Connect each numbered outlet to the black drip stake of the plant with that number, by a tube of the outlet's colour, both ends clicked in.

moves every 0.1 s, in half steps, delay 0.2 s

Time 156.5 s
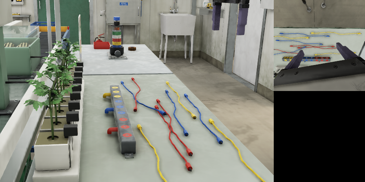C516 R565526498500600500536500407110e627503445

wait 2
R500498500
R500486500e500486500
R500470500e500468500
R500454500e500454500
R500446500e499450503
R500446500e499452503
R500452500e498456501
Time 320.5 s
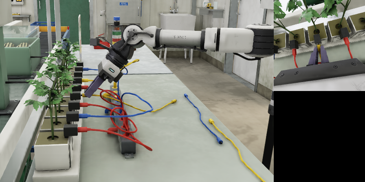C516 R460577499439579492488501599010e586529491

R470500495
hold
R478500496
R490500498
R502500499
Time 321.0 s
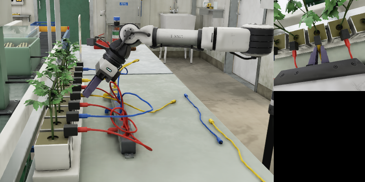C516 R459577499440580492487501599011e584529492

R503500501
R503500501
hold
hold
R503500501500500500515
hold
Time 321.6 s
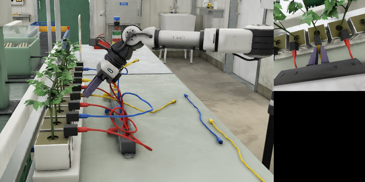C516 R459577499437577491487501599011e586530491

hold
hold
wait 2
R507494501
R518482504
R534462504
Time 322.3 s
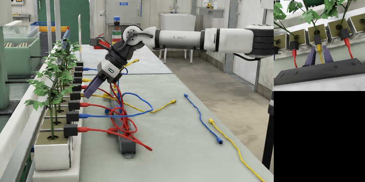C516 R460577499437577491487501599026e587529490

R548442504
R556422504501500497500
R562406505502500492500
R571410514501506486497
R584432530502512478500
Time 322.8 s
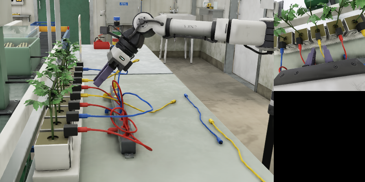C516 R469565500437577491487501599026e594523485

R586462547501528472500
R578484560500552466500
R564496568498568467500
R554500571494574472500
R549500571492576477500
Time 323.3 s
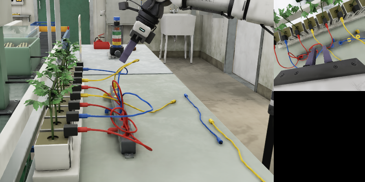C516 R491550510456590505514501599023e602512483

R548500568491576480500
R548500568492576484500
R550502568494578492500
R554514566502578499500
R555532564514576504500
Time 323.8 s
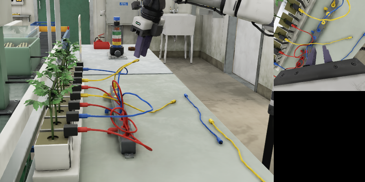C516 R503550526479596518568501573023e598512485

R552552559524572507500
R551568557533570507500
R550580555537568505500
R547590554538568500500
R546598552534568495500
